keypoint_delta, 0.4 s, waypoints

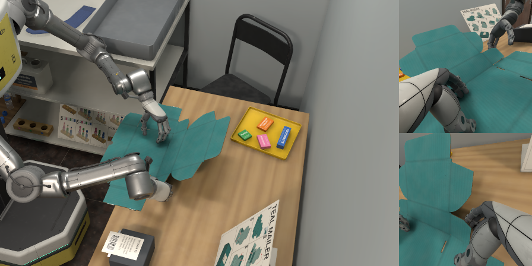R -98 1319 1023, -34 63 70, 86 51 -4, 65, tips 12 10 134, 25 92 135, 7 92 135, -11 92 131. L -123 1355 1286, -13 94 -33, -85 6 52, 56, tips 13 -14 133, 25 -87 135, 7 -87 135, -11 -87 131. Base. Camera 2137, 4 72 70, 100 -5 0

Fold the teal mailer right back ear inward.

R438495516543504531566473522t500499500i500500500m500499500r500501500 L499509501505500496497500501t500498501i500499500m500499500r500500500 B500500500
